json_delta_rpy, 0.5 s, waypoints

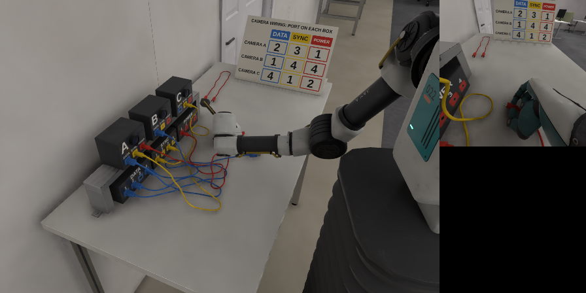R 458 -540 1, 42 -30 -86, -58 -81 0, 1, tips 15 34 106, 18 55 109, 7 45 63, -10 44 55, -22 42 50. Base. Camera 356 436 722, 8 -78 -62, -99 -11 1

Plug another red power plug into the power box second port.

{"arm": {"position": {"x": 0.2, "y": -0.4, "z": 0.0}, "rotation": {"roll": 0.0, "pitch": 0.0, "yaw": 0.1}, "grip": 0.00, "thumb": {"thumb_x": -0.1, "thumb_y": 5.1, "thumb_z": -2.0}, "index": {"index_x": 1.0, "index_y": -5.9, "index_z": -2.9}, "middle": {"middle_x": 0.0, "middle_y": 0.1, "middle_z": 0.4}, "ring": {"ring_x": -0.1, "ring_y": -0.3, "ring_z": 0.2}, "little": {"little_x": 0.3, "little_y": 0.0, "little_z": 0.0}}}
